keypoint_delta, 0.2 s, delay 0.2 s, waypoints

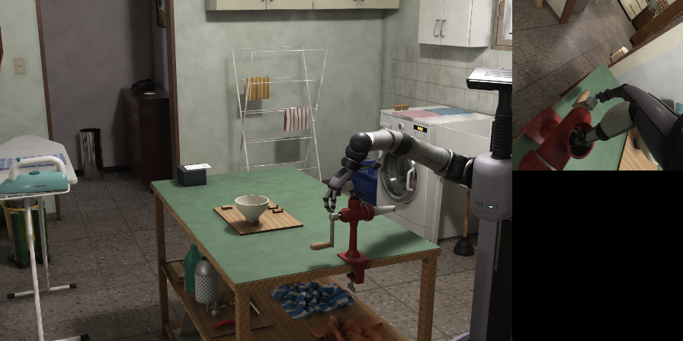R 268 598 1821, 16 99 6, -92 17 -36, 76, tips 12 -4 105, 20 83 106, 6 86 106, -8 34 56. Base. Camera 784, 0 26 97, 100 1 0

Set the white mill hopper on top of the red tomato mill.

R486459526472505489529494512t500518499i500487499m500478499r500501500 B500500500
